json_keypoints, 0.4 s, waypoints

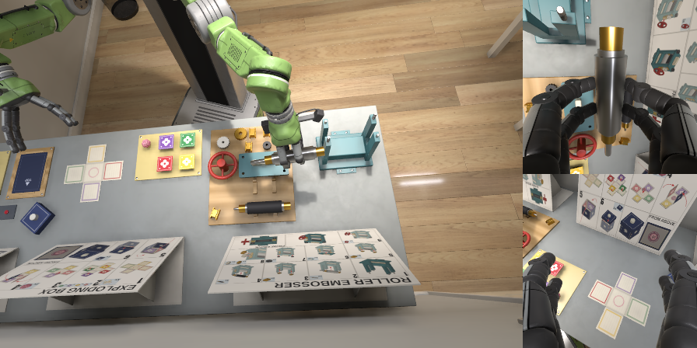R 566 -45 266, 55 56 -62, 74 -67 5, 126, tips 18 -74 147, 18 74 147, -18 74 147, -18 -74 147. L 416 595 194, 17 23 -96, 91 33 24, 28, tips 18 22 146, 18 -23 146, -18 -23 146, -18 22 145. Base. Camera 711 693 918, -29 -21 -94, -31 94 -12
{"right": {"points": [500.2, -111.6, 339.8, 512.4, 4.7, 262.1, 620.1, -93.7, 269.0], "thumb": [18.4, -73.8, 146.7], "index": [18.4, 73.7, 146.7], "middle": [-18.4, 73.7, 146.7], "ring": [-18.4, -73.7, 146.7]}, "left": {"points": [396.7, 567.3, 309.1, 438.6, 602.9, 199.8, 394.3, 587.0, 188.3], "thumb": [18.5, 21.9, 145.6], "index": [18.4, -22.5, 145.8], "middle": [-18.4, -22.5, 145.8], "ring": [-18.4, 22.0, 145.5]}, "base": [0.0, 0.0, 0.000]}

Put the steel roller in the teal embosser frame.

{"right": {"points": [500.4, -111.9, 339.6, 512.7, 4.4, 261.9, 620.4, -94.1, 268.8]}, "left": {"points": [297.0, 682.0, 371.4, 322.6, 707.4, 255.7, 291.4, 695.5, 251.1], "thumb": [18.4, -10.0, 128.9], "index": [18.4, 22.5, 118.7], "middle": [-18.4, 22.4, 118.8], "ring": [-18.4, -21.2, 119.6]}, "base": [0.1, 0.0, 0.000]}
